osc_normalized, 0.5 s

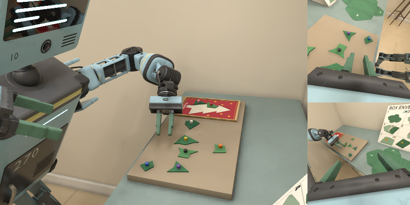R 352 -169 297, 58 64 -50, 73 -68 -3, 110. L 443 218 80, 15 -72 -68, -98 -20 0, 28. Base. Camera 727 -542 522, -35 85 -38, 93 36 -5

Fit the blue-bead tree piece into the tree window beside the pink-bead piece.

[0.000, 0.000, 0.000, 0.000, 0.000, 0.000, -1.00, -0.096, -0.519, -0.087, -0.027, 0.002, -0.124, 0.49, 0.000, 0.000, 0.000]
